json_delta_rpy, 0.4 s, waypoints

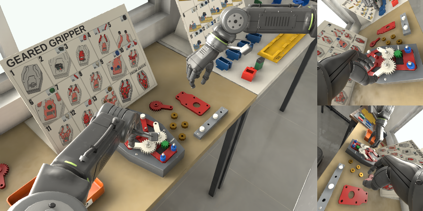R 473 -272 138, 0 0 -100, 42 91 0, 12, tips 13 22 105, 13 57 105, 6 37 62, -8 33 56, -18 32 50. L 526 -30 82, 0 0 -100, -51 86 0, 26, tips 13 -20 105, 20 -59 105, 5 -59 105, -8 -34 56, -18 -33 50. Base. Camera 200 315 701, 40 -57 -72, -81 -59 1

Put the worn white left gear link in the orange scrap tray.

{"right": {"position": {"x": 0.2, "y": 0.0, "z": -0.2}, "thumb": {"thumb_x": -0.1, "thumb_y": 0.1, "thumb_z": 0.0}, "index": {"index_x": 0.0, "index_y": -0.1, "index_z": 0.0}, "middle": {"middle_x": 0.0, "middle_y": -0.3, "middle_z": -0.4}, "ring": {"ring_x": -0.1, "ring_y": 0.7, "ring_z": -0.8}, "little": {"little_x": 0.2, "little_y": 0.0, "little_z": -0.7}}, "left": {"position": {"x": -0.1, "y": -1.5, "z": -27.6}, "rotation": {"roll": 0.0, "pitch": 0.0, "yaw": -0.5}, "thumb": {"thumb_x": 0.1, "thumb_y": 0.2, "thumb_z": 0.0}, "index": {"index_x": -0.1, "index_y": -0.5, "index_z": -0.5}, "middle": {"middle_x": 0.0, "middle_y": 0.3, "middle_z": 0.3}, "ring": {"ring_x": -0.1, "ring_y": 0.0, "ring_z": 0.1}, "little": {"little_x": 0.3, "little_y": 0.0, "little_z": 0.0}}}
